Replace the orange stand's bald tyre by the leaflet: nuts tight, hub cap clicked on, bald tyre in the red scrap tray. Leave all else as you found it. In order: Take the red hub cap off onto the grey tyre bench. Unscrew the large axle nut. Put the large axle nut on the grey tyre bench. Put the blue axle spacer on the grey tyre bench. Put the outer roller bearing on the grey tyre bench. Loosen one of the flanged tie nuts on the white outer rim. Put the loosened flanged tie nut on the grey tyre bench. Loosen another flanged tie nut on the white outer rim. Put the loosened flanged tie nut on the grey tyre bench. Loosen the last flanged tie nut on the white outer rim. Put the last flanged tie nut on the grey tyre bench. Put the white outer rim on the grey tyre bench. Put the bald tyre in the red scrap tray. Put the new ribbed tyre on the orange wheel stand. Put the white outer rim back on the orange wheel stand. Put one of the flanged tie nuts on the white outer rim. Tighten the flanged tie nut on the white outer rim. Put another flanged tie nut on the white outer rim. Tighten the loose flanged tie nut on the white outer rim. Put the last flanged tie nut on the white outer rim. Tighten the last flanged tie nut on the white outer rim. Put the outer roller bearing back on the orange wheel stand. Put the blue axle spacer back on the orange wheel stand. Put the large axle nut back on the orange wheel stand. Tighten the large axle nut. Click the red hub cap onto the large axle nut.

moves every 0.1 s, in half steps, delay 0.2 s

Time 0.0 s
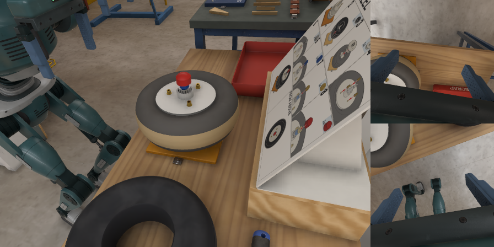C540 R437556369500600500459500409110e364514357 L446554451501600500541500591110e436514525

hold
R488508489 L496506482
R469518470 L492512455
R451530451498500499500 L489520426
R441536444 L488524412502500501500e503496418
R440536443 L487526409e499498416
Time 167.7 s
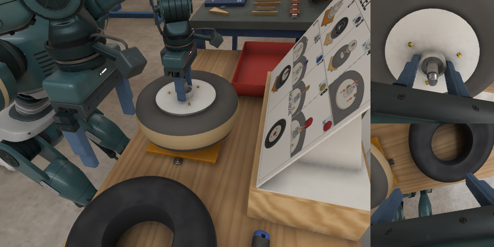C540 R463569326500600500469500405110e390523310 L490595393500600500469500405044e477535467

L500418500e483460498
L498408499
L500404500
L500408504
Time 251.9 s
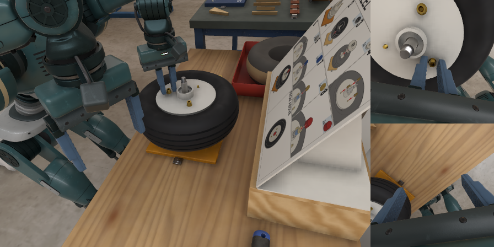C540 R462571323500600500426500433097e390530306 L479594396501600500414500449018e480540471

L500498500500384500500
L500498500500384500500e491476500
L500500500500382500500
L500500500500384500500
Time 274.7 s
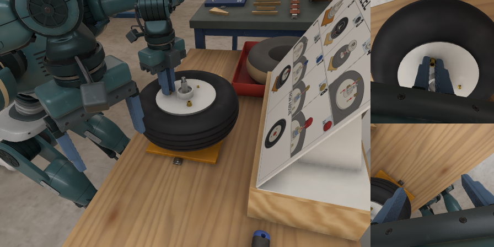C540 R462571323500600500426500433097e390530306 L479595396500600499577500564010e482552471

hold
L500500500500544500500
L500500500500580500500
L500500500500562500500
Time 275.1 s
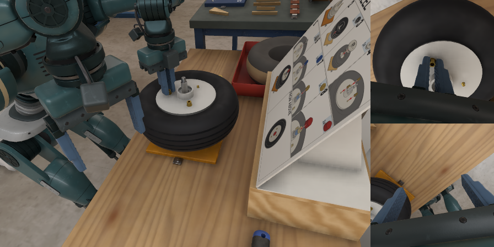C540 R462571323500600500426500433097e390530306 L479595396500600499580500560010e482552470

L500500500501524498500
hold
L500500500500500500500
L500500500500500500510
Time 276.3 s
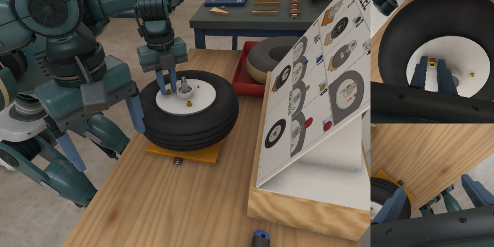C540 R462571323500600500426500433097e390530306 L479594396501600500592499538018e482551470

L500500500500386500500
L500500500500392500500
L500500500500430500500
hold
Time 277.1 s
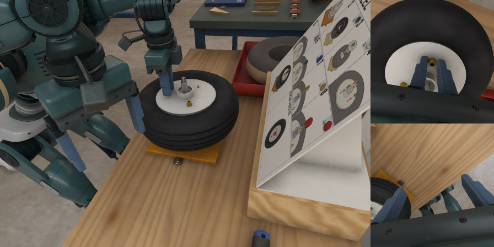C540 R462571323500600500426500433097e390530306 L479594396501600500524500597017e482550470

hold
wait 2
L500500500500524500500
L500500500500550500500
L500500500500582500500
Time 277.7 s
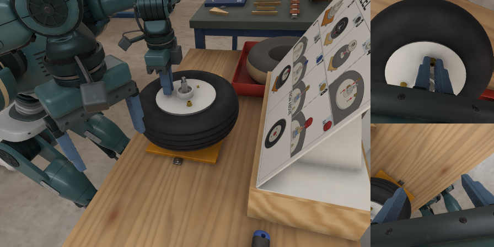C540 R462571323500600500426500433097e390530306 L479594396501600500524500597009e482550470

L500500500500604500500
L500500500500616500500
L500500500500610500500
L500500500500572500500
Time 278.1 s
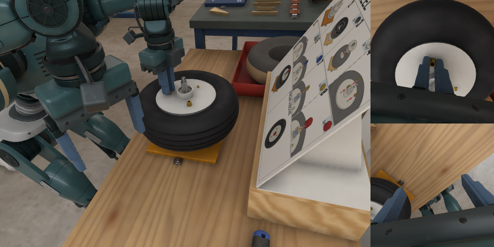C540 R462571323500600500426500433097e390530306 L479594396501600500576500565010e482552470

L500500500500528500500
hold
hold
L500500500500522500500
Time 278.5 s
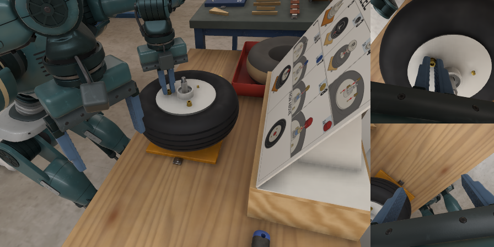C540 R462571323500600500426500433097e390530306 L479594396500600500596500528009e482552470

L500500500500542500500
L500500500500534500500
hold
hold
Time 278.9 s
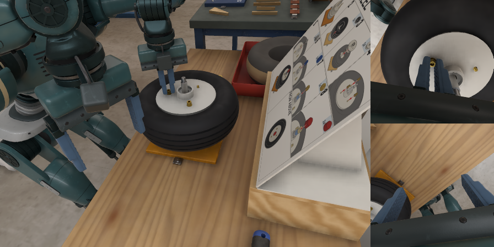C540 R462571323500600500426500433097e390530306 L479594396500600500599500513009e482553470

hold
L500500500500502500510
L500500500500502500508
hold
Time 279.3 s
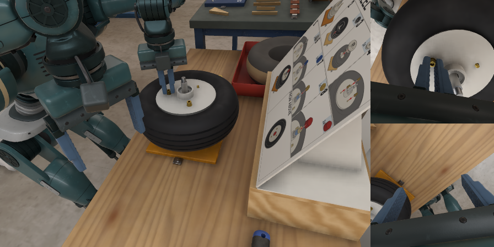C540 R462571323500600500426500433097e390530306 L479594396500600500600500508009e482553470

hold
L500500500500488500500
L500500500500464500500
L500500500500436500500e499488502
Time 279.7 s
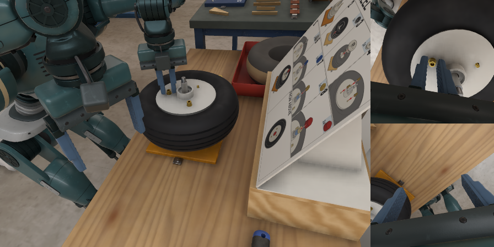C540 R462571323500600500426500433097e390530306 L479594396500600500600500508017e482553470

L500500500500408500500
L500500500500390500500
L500502500500384500500
L500500500500410500500
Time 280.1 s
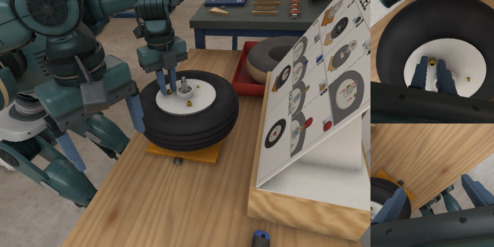C540 R462571323500600500426500433097e390530306 L479594396501600500582500557017e482551470

L500498500500454500500
hold
hold
L500500500500500500483
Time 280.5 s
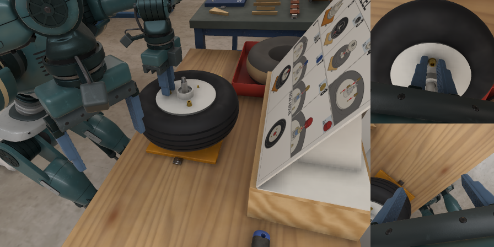C540 R462571323500600500426500433097e390530306 L479594396501600500544500590017e482550470

hold
hold
hold
hold
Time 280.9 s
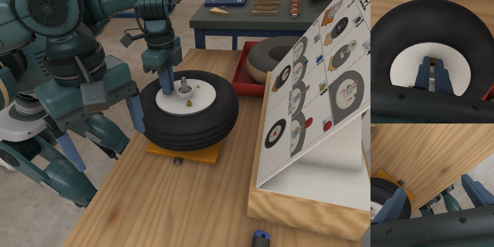C540 R462571323500600500426500433097e390530306 L479594396501600500543500590009e482550470

hold
L500500500500516500500
L500500500500534500500
L500500500500566500500
L500500500500586500500
L500500500500566500500
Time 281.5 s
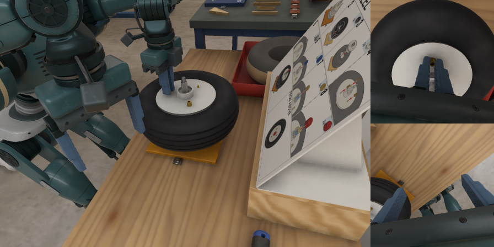C540 R462571323500600500426500433097e390530306 L479594396501600500552500585009e482550470

hold
hold
hold
L499502502500500500510
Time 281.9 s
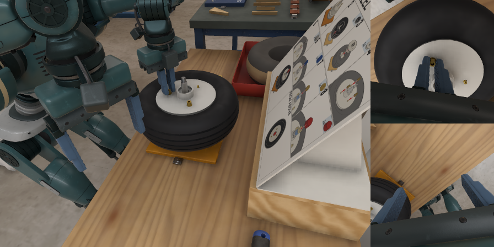C540 R462571323500600500426500433097e390530306 L479594396501600500583500556010e482551470

L499502502500500500507
hold
hold
L500492500500498500500
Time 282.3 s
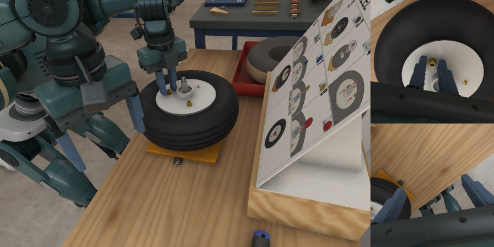C540 R462571323500600500426500433097e390530306 L479595396501600500583500556017e482552470

L500480500500492500500
L500472500500486500500
L500472500500482500500
L504468502500476500500
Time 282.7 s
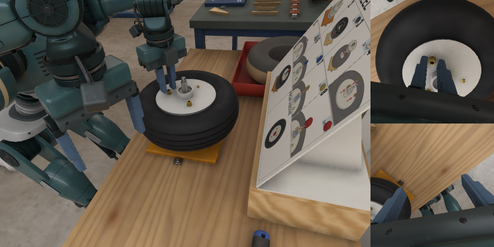C540 R462571323500600500426500433097e390530306 L479591396501600500580500561017e482550470

L506460506500468500500
L512464515500464500500
L521476529500462500500
L528492537500460500500
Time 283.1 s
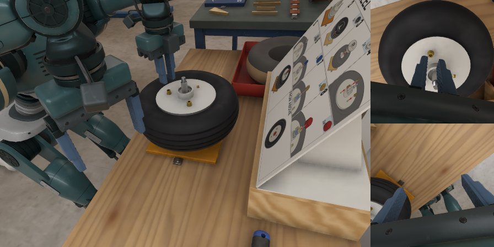C540 R462571323500600500426500433097e390530306 L480585397501600500568500574017e481547470

L530502538500460500500
L530510538500462500505
L529514540502462501500
L530514541502460501500
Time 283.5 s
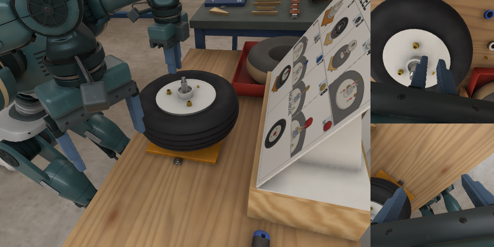C540 R462571323500600500426500433097e390530306 L486583405501600499544500590017e482545477

L530512538500460500500e500500538
L530510538500462500500
L530510538500462500500
L530512538500462500500
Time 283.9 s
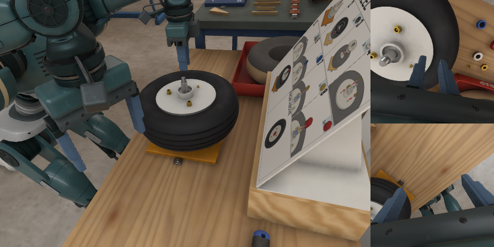C540 R462571323500600500426500433097e390530306 L492586413500600500517500599022e482547485

L529512540500460500500
L529512540500460500500
L530512538500460500500
L530512538500462500500
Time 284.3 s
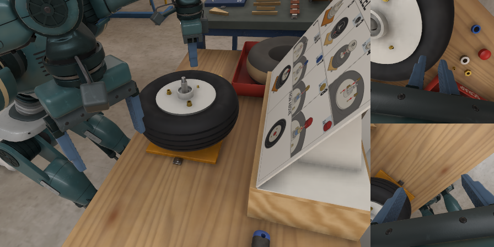C540 R462571323500600500426501433097e390530306 L499589422500600500485500599022e482548494

L531512539500462500500
L531512539500460500500
L530512538500460500500
L529510540500462500500
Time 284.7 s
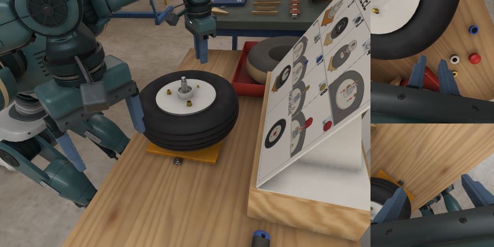C540 R462571323500600500426500433097e390530306 L504591430500600500461500592022e481549499

L529512540500462500500
L530514538500462500500
L528516537500462500500
L528520537500460500500
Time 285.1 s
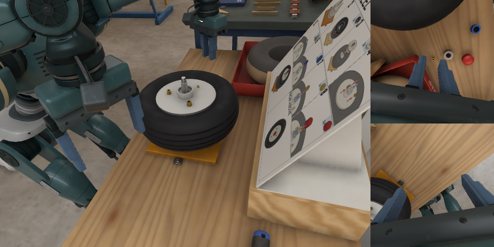C540 R462571323500600500426500433097e390530306 L510593438500600499436501577022e480551505

L525526534500460500500
L523532530500460500500
L519536524502462501500
L517542520502462501500e496510512
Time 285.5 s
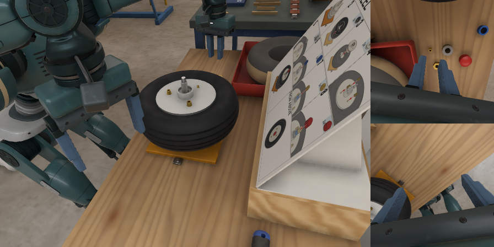C540 R462571323500600500426500433097e390530306 L516598445500600499417500556022e479553510

L512546515501462498500
L506548510501460498500
L503550504500460500500
L502550501500464500500
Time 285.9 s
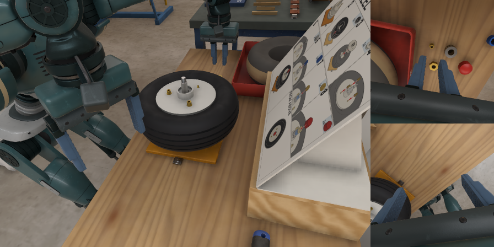C540 R462571323500600500426500433097e390530306 L519608450501600500404500527022e478557513

L502550501500468500500
L499540502500476500500
L500520500
L500504500
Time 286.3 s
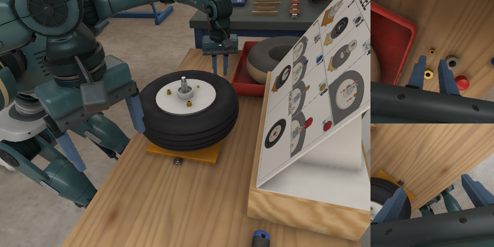C540 R462571323500600500426500433097e390530306 L519618450500600500400500504022e478561513

hold
hold
L500524500500502500495
L500546500
L500554500
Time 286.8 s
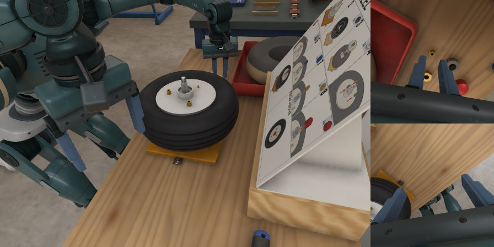C540 R462571323500600500426500433097e390530306 L519620450500600500400500503022e478562513

L500542500
L500526500
hold
L500500500
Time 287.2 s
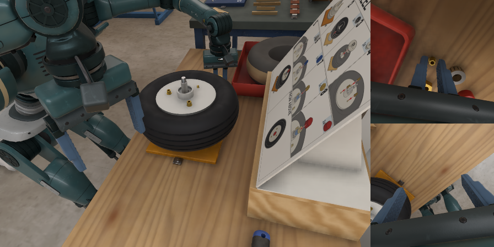C540 R462571323500600500426500433097e390530306 L519629450500600501400500504017e478565512

L500498500500502500483
hold
L500500500
hold
hold
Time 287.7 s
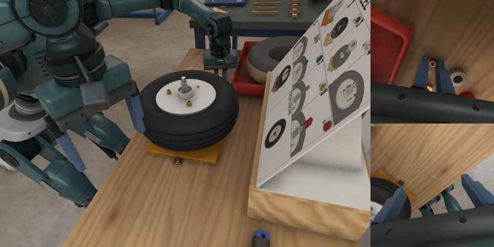C540 R462571323500600500426500433097e390530306 L519629450500600500400500504010e478566512

hold
L500478500500490500500
L500458500500478500500
L500448500498468499500
L499456502500464500500
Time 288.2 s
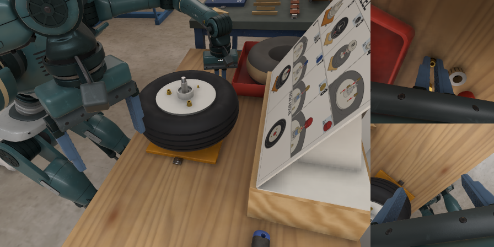C540 R462571323500600500426500433097e390530306 L519627450500600500400500500009e478564513

L500458500500460500500
L501458498500460500500
L500458500500460500500e502478496
L500460500500460500500e499476497
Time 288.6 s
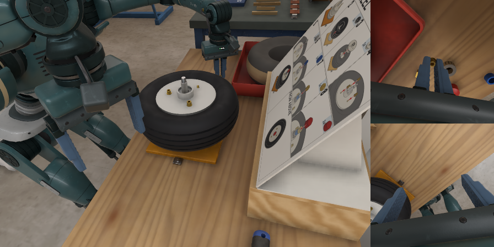C540 R462571323500600500426500433097e390530306 L519618450501600500403501477009e478561513

Re501500503 L499460497500460500500
L497460496502462501500
L498456492500462500500
L496462491500460500500
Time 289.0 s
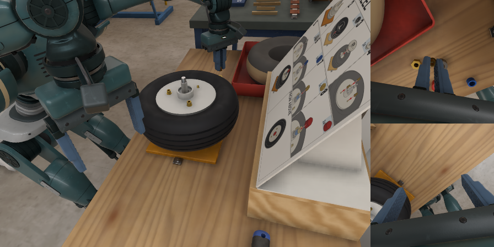C540 R462572323500600500426500433097e390531306 L519610450501600500414501450009e478557513

L494464486499460502500
L492464480499460502500
L490468477500460500500
L489472474500460500500
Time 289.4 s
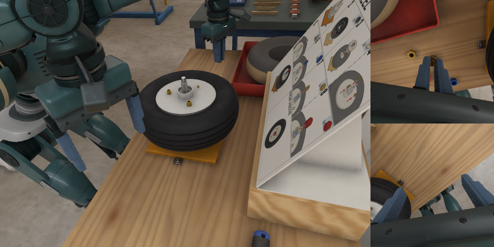C540 R462571323500600500426500433097e390530306 L518600447500600500434500425009e478552510

L487476468500460500500
L488480467500460500500
L486482466500460500500
L485484465500460500500
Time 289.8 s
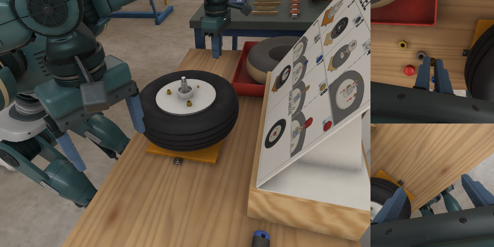C540 R462571323500600500426500433097e390530306 L516595442500600500455500411009e479550507

L483486464500462500500
L485488465500462500500
L486490463500460500500
L486490463500460500500
